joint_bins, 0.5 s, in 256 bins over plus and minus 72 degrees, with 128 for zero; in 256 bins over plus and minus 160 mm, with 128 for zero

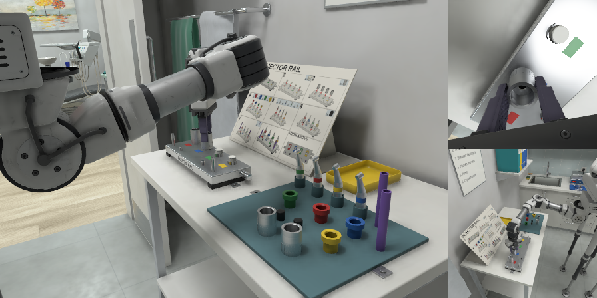R joints 11 104 -95 85 -75 86 123, 728 305 70, 0 0 -100, -76 -65 0, 34. Torso joints 610. Base. Camera 155 -544 370, 57 76 -32, 79 -61 -5

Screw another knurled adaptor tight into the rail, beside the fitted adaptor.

128 129 127 128 129 127 147 103 128 128 128 128
